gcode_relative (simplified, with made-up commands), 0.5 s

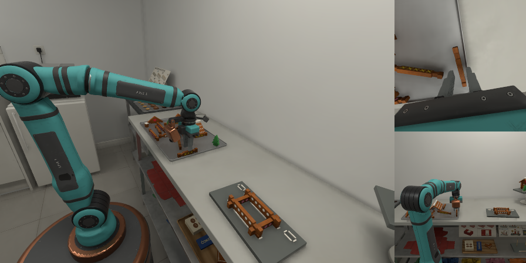R 435 -265 48, 0 0 -100, -29 -96 0, 28. Camera -132 -738 473, 73 54 -42, 62 -79 5

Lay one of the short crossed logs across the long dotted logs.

G91 G1 X-0.4 Y-0.9 Z-14.1
